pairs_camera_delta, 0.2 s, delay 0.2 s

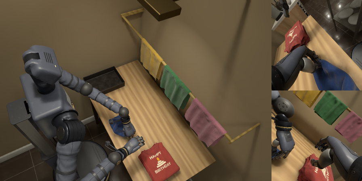R 4 340 1297, 33 25 91, 65 -76 -3, 44, tips 15 17 124, 21 76 125, 4 76 125, -13 76 122, -28 79 110. L -67 333 1496, -11 49 87, -47 -79 39, 0, tips 17 -42 123, 22 -57 126, 4 -57 125, -12 -52 122, -27 -54 109. Base. Camera 2248, 4 -59 -81

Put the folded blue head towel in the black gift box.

R: position x=+0 y=+0 z=+0 grip=+1 thumb thumb_x=+0 thumb_y=+0 thumb_z=+0 index index_x=+0 index_y=-1 index_z=+0 middle middle_x=+0 middle_y=+0 middle_z=+0 ring ring_x=+0 ring_y=+0 ring_z=+0 little little_x=+0 little_y=+0 little_z=+0 | L: position x=+1 y=+12 z=+10 grip=-1 thumb thumb_x=+0 thumb_y=-11 thumb_z=-4 index index_x=-1 index_y=+9 index_z=-3 middle middle_x=+0 middle_y=+3 middle_z=-1 ring ring_x=+0 ring_y=-1 ring_z=+0 little little_x=+0 little_y=+0 little_z=+0 | base forward=+0 left=+0 turn_left=+0.0
